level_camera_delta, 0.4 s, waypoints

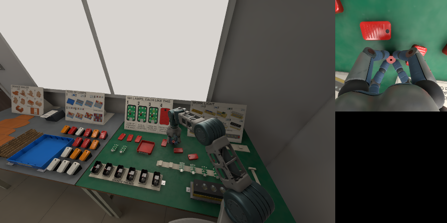R 46 684 582, 0 100 1, -70 0 71, 20, tips 0 -20 157, 19 0 157, 0 19 157, -20 0 157. Base. Camera 711, 0 57 82, 100 0 0

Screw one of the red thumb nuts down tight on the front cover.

R510456468500469500485t500507497i488500494m500488494r511500494 B500500500
